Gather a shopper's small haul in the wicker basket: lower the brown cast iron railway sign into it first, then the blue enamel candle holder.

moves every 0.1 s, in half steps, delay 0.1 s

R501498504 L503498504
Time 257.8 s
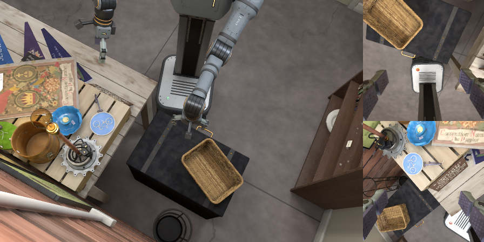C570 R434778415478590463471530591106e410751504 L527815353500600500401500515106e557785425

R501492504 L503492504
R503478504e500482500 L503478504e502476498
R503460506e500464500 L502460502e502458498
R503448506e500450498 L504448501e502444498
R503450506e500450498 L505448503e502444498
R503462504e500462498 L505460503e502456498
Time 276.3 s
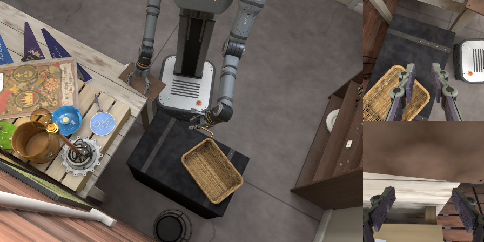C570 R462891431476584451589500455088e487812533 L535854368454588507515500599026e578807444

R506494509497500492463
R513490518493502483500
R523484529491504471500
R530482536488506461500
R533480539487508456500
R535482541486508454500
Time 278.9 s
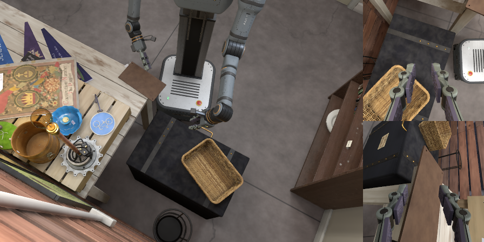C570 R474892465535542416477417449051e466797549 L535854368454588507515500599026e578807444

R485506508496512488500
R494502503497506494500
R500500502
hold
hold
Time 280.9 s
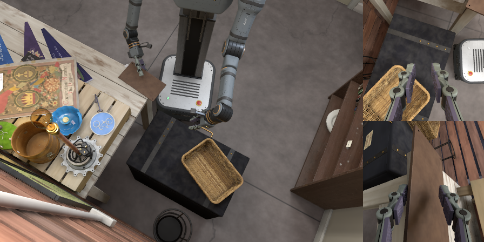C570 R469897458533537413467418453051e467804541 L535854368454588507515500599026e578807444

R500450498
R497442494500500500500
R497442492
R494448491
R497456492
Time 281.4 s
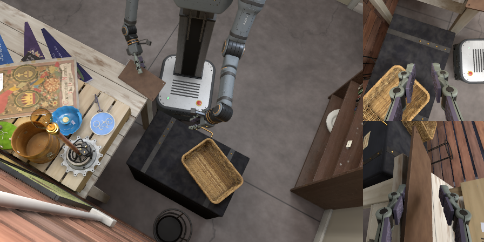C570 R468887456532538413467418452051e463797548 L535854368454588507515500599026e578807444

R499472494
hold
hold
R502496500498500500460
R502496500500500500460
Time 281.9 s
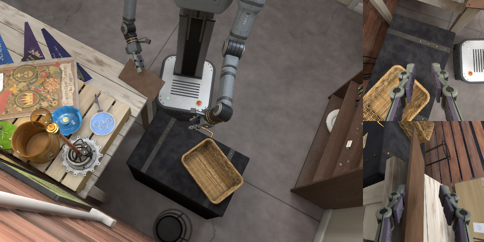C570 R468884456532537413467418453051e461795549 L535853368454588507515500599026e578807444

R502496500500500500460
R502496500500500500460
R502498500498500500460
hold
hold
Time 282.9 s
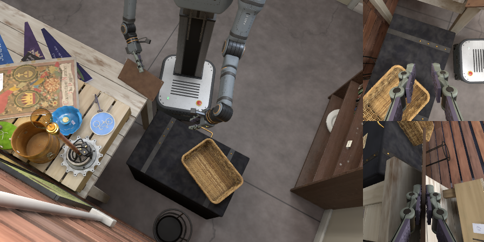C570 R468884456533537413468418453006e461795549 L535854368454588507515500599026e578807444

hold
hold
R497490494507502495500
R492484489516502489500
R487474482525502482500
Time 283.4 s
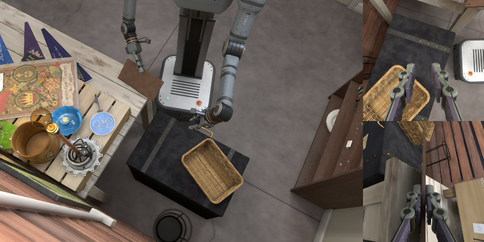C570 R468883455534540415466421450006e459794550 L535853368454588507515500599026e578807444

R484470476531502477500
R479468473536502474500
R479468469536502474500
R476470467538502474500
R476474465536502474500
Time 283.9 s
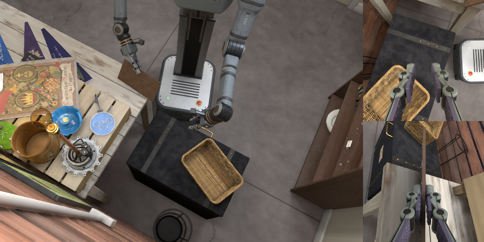C570 R464876449542554427453444431006e443786546 L535854368454588507515500599026e578807444

R474476466536502474500
R474480464536502474500
R474482464536502474500
R474486462536502474500
R474484464536502474500
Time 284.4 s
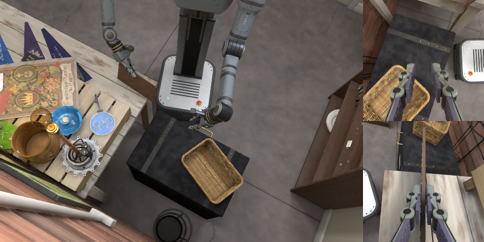C570 R458872441554563444445476420006e431783535 L535854368454588507515500599026e578807444

R476482465533502476500
R479478473525500482500
R487474480518500487500
R492470491509500491500
hold
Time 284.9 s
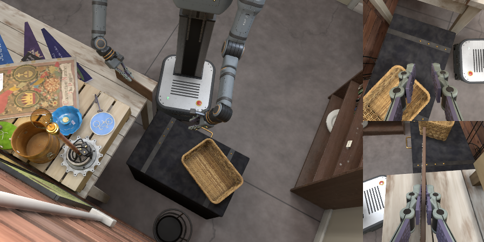C570 R454869436562566457443500418005e428786527 L535854368454588507515500599026e578807444

hold
hold
hold
hold
hold
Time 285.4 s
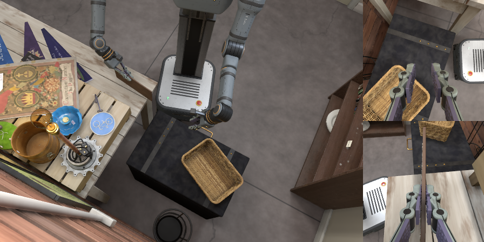C570 R453868435562566457443501418005e428785527 L535854368454588507515500599026e578807444

R504492501497500496500
hold
R504492501
hold
hold
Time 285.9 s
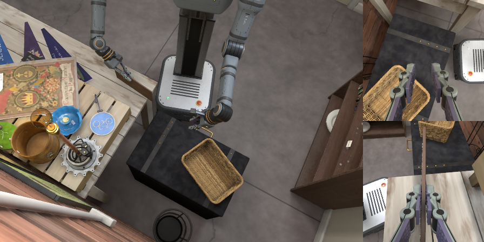C570 R454868435563565457443501418005e428785527 L535854368454588507515500599026e578807444

hold
hold
hold
hold
R506480499
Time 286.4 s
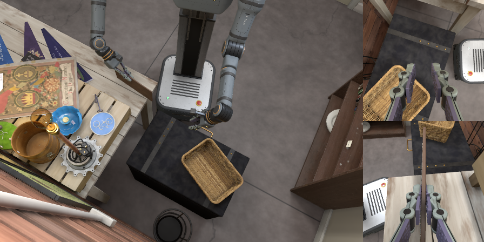C570 R454868435563565457443501418005e428785527 L535854368454588507515500599026e578807444

R511468492498496498500
R528462471495490497500
R546466448495484497500
R569476424495480495500
R583486412495480497500
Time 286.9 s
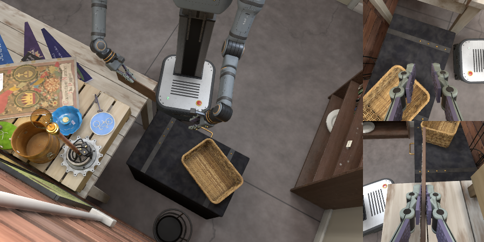C570 R460864428566565462450501414005e432792523 L535854368454588507515500599026e578807444

R592492406495480497500
R596492405495480497500
R598492407495480497500
R596494407498482498500
R596496407498482498500
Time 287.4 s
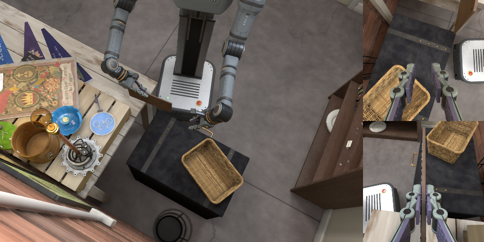C570 R480865407571565473464500407005e455813502 L535854368454588507515500599026e578807444

R599496409498482498500
R599498409498482498500
R599498409498484500500
R597496409498484498500
R595492410498486498500
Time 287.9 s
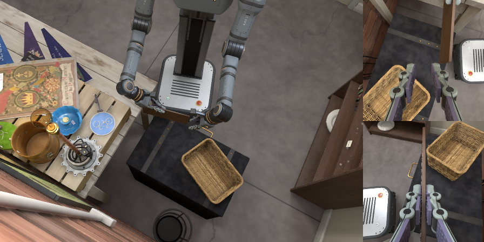C570 R501867387573566483477500403005e474815476 L535854368454588507515500599026e578807445

R586490417497488496500
R575488427498490498500
R554488447498492498500
R537486464
R517488483
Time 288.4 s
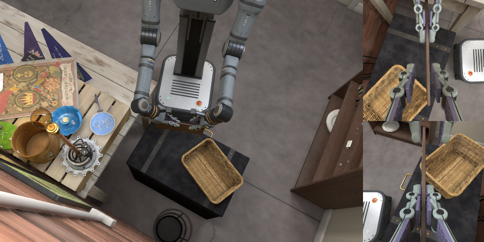C570 R517866372574566489485500401005e483806457 L535854368454588507515500599026e578807445

hold
hold
hold
R496492503
hold
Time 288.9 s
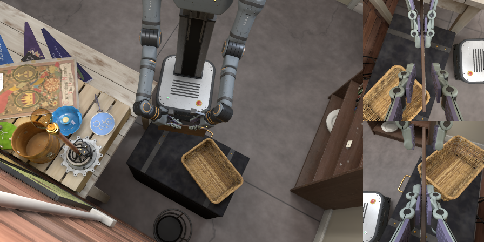C570 R517866371574566489485500401005e483806456 L535854368454588507515500599026e578807445

hold
hold
hold
hold
R497488507
hold
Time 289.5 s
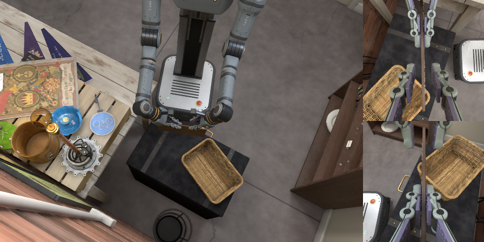C570 R517866370574566488485500401005e483806456 L535854368454588507515500599026e578807445

R497488507
hold
hold
R499492504 L499498504
L493504505
L485514507
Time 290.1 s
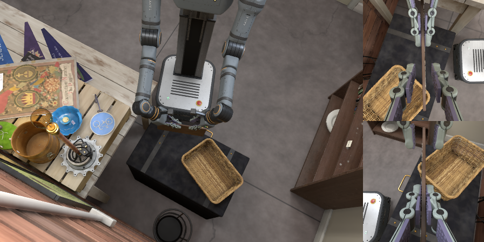C570 R517866371574566488485500401005e483806456 L535854368454588507515500599026e577807445

L477528508498502502500
L471540509
L471548509
L473548508
L477540508
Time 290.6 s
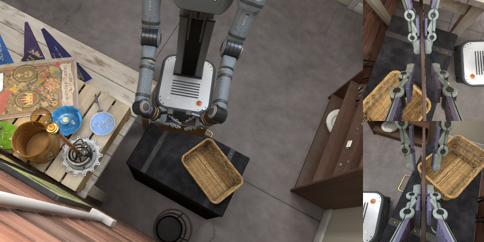C570 R517866371574566488485500401005e483806456 L529863369453588507516500599026e575807445

L483530507
hold
L497504505
hold
L501498504500500500474
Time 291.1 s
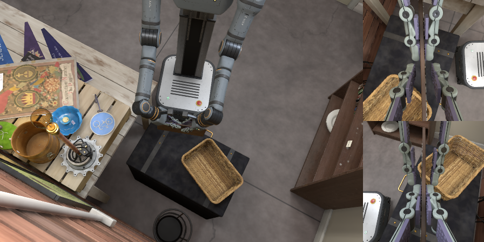C570 R517866371574566488485500401005e483806456 L527867369453588507516500599026e574806444

hold
hold
hold
hold
hold
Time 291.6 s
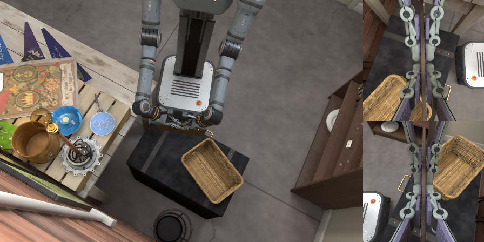C570 R517866371574566488485500401005e483806456 L527867369453588507515500599006e574806444

hold
hold
R501496504500500500516
hold
hold
hold
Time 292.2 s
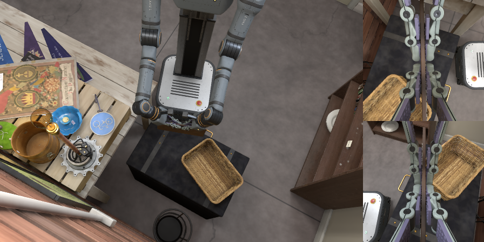C570 R517866371574566488485500401009e483806456 L527868369453588507515500599005e574806444

hold
hold
R495494507500498500500
R485484507
R465468508496494503500
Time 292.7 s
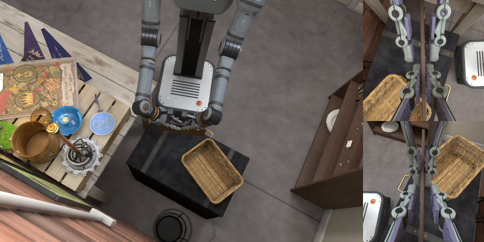C570 R516866371574566489485500401022e482806456 L527868369454588507516500599005e573806444

R443452511491490506500
R423440514484478513500 L508488501498498502500
R408432517475466518500 L522488498
R399428516468454526500 L543482491500490502500
R395430517462448530500 L562474484505478503500
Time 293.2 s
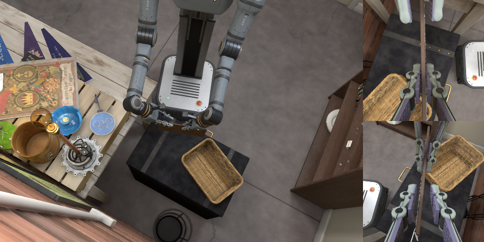C570 R502855373570571491499488401022e475807458 L529868369453588506515501599005e575807444

R398432519460446531500 L567460475505462505500
R398436521458444531500 L560450470507452507500
R398434521458444531500 L548436470508444509500
R396434523459444533500 L536430470508442511500
R396432523459446533500 L529430469508442511500
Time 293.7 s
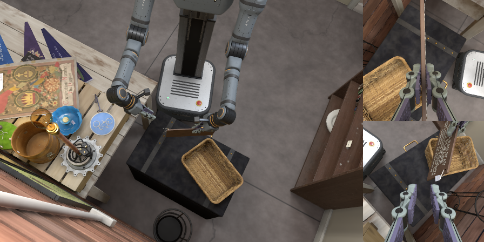C570 R480841376555583493542465416022e464805460 L541860363450586495483495598005e584810447

R399432525459446533500 L527430467508442511500
R401430524461444533500 L527430465508442509500
R403428524461444533500 L527430465506440509500
R402426522463444534500 L527428465506440511500
R404424522465444534500 L525428468504440513500
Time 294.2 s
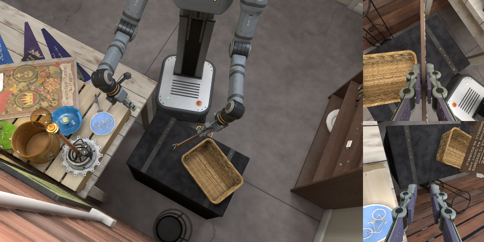C570 R458827380538591485579460453022e451802465 L546847355451584478443488581005e587811448

R406422521467442536500 L525426468504442513500
R408418523469442535500 L525426468504442513500
R410416523472442537500 L525426468504442513500
R412414520474442539500 L525426470504442513500
R416410520476442540500 L524426472504442513500
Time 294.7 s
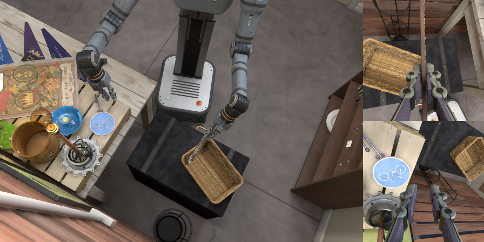C570 R438810384521595476598478499022e436793470 L551833347458582461415478548005e587810447

R418406519478442542500 L526426472502442514500
R418404521480440542500 L526426472503442516500
R418402521480440542500 L528426471501442516500
R418400521483440543500 L528428473503442516500
R420398521483442543500 L528426473500442514500
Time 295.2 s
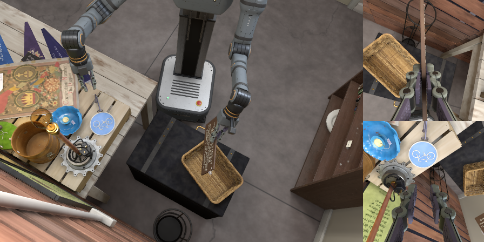C570 R420790387505594467590510543022e424781474 L556819340471580448405469506005e584807442

R422396521483442543500 L528428475500442514500
R422396521483442543500 L528426475498442514500
R425398522483442545500 L529428477498442514500
R427398522483442545500 L527428477498444514500
R433404521483446543500 L523436482498452512500
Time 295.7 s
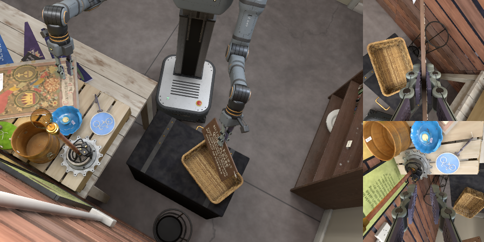C570 R403769390493589455555541572022e416768481 L562806333488580441415461464005e579801436

R440414518486452537500 L520448487498462511500
R454430516487462531500 L513464496497476507500
R468450513491472522500 L508476501497488505500
R482468511494484513500
R491484509497492507500
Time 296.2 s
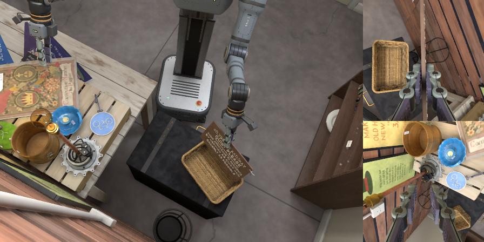C570 R391754393488582444520557580022e413760485 L565799330497580440428457446005e578797432

hold
hold
L503492506494500501500
hold
hold
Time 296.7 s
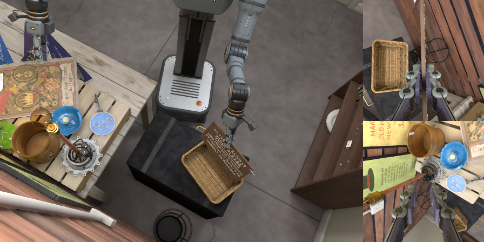C570 R390753393488581443517558580022e413760485 L565799330497580440428457446005e578798433

hold
hold
hold
R505498507 L501488506
R506498509
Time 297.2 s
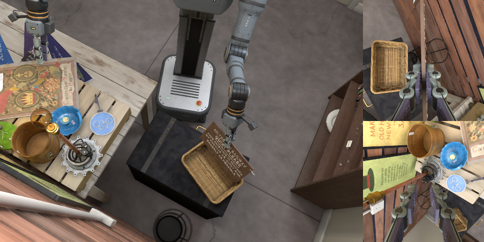C570 R390753393488581443517558580022e413760485 L565799330497579439428456446005e578798433

R506498509 L503488508
hold
hold
hold
hold
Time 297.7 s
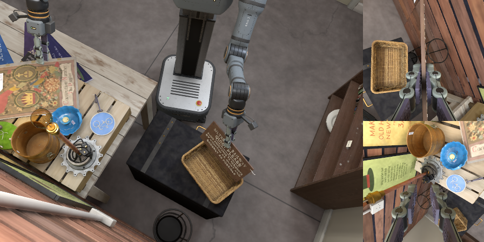C570 R391753393488581443517558580022e413759486 L565798330497579439428456446005e578798433

R503500508
R503504508e503512493 L501496506
R503510508e503520491 L501502506e499508494
R503518508e502530489 L501512506e499518494
R503528506e504538489 L503522506e499526494
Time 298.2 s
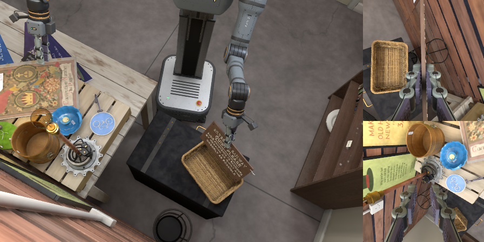C570 R391754393488581443517558580022e413761486 L565800330497579439428456446005e578800433

R503538506e503546491 L503530506e499536496
R503546506e501552496 L503540506e499542496
R503554508e500552502 L503546506e500548498
R501554508e501552504 L503548506e500550498
R502550510e502554498 L503544506e500548498
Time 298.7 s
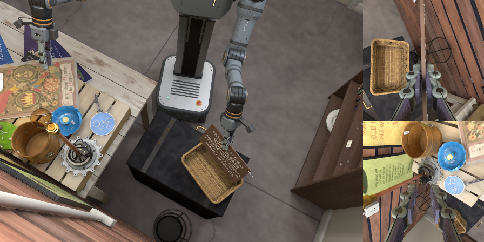C570 R391764393488581443517558580022e412770488 L565810330497579439428456446005e578809433

R503550508e501556496 L501542508e499548496
R503548508e503556491 L501542506e499546496
R503546508e502558489 L501540506e499546496
R503544508e504558489 L503540506e499546494
R503548508e503558491 L503540506e499546496
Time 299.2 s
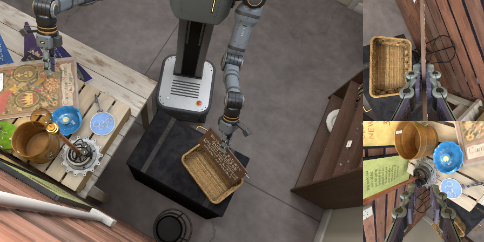C570 R391775393488581443517558580022e412781488 L565821330497579439428456446005e578820433

R503548506e503558491 L503540506e499546496
R503546508e503556491 L503538506e499546496
R503548508e503556493 L503540506e499546496
R503548508e503558491 L503540506e499548496
R503548506e502560489 L501540506e499548496
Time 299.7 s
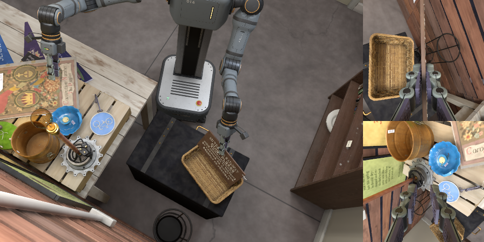C570 R391786393488581443517558580022e412791488 L565831330497579439428456446005e578831433

R503546506e502558489 L501540506e499546496
R503546506e503556491 L501540506e499546496
R503546508e503554493 L503540506e499546496
R503546508e503556493 L503540506e499546496
R501544508e502556489 L503536506e499546494
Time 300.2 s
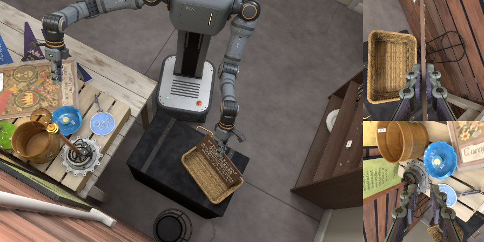C570 R391797393488581443517558580022e412802488 L565842330497579439428456446005e578841433

R501548506e503556491 L501540506e499546496
R501544506e502556489 L501536506e499544496
R503544506e503554491 L501538506e499544496
R503544508e503554493 L503538506e499544496
R503544508e503556491 L503538506e499546496
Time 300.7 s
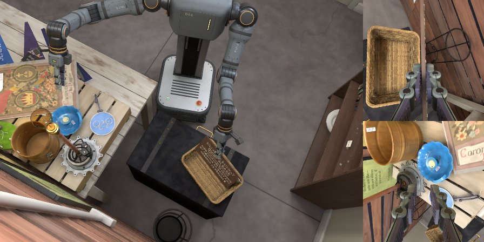C570 R391807393488581443517558580022e412812488 L565852330497579439428456446005e578852433

R503546508e502558489 L503538506e499546494
R503546506e502558489 L501540506e499548496
R503546506e503558491 L501538504e499546496
R503548506e503556493 L501540506e499546496
R503548506e503556493 L503540506e499546496
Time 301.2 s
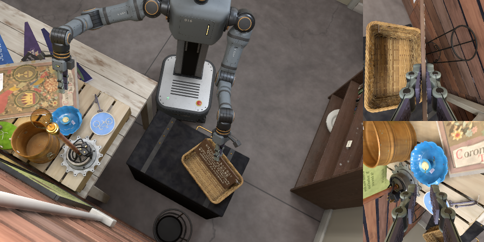C570 R391817393488581443517558580022e412823488 L565863330497579439428456446005e578862433

R503548506e503556493 L503540506e499546496
R501546506e503556491 L503540504e499546496
R501546506e503556493 L503540504e499546496
R501546506e503556493 L501540504e499546496
R503544506e503556491 L501538506e499546496
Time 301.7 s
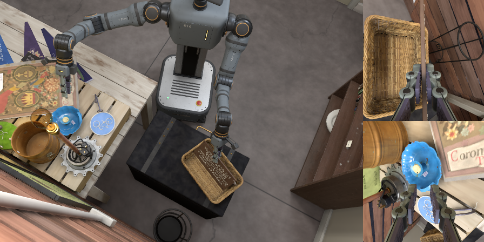C570 R391828393488581443517558580022e412833488 L565874330497579439428456446005e578873433

R503544506e503556491 L501538506e499546496
R503546506e503554493 L503538506e499546496
R503544506e503554493 L503538506e499546496
R503540506e504556487 L503532504e499544494
R503532506e506558477 L501524504e498540490
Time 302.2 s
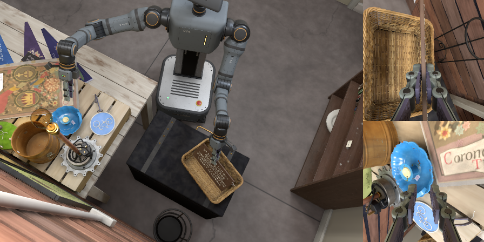C570 R391838393488581443517558580022e412844488 L565884330497579439428456446005e578883433

R503522506e505546479 L501514504e498530490
R501514506e504530485 L501506506e499520496
Re503514491
hold
R503498506 L503492504
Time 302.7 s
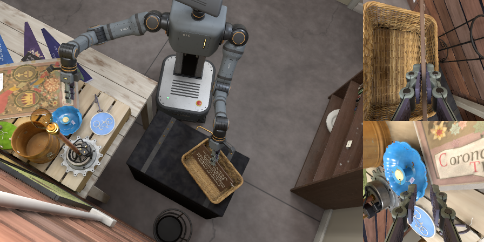C570 R391842393488581443517558580022e413849486 L565888331497579439428456446005e578887433

hold
hold
hold
R502508498 L500504500
R500518490498502502500 L499520494498502500500
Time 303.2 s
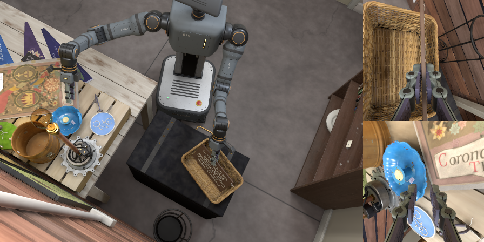C570 R391842393488581443517558580022e413849485 L565888330497579439428456446005e578887432

R499532480 L492546491
R496538476 L488566490
R496536476 L484576490
R497532480 L482580491
R497526484 L482578491
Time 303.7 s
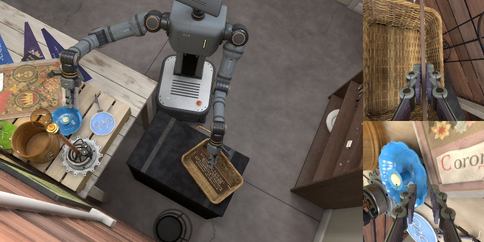C570 R390850388487581443518558579022e415854482 L563901327497579439428457447005e577890435

R500522488498500500478 L483576493498500502500
R501514494 L485564494
L487550496
L492534499
L496526499500500500516
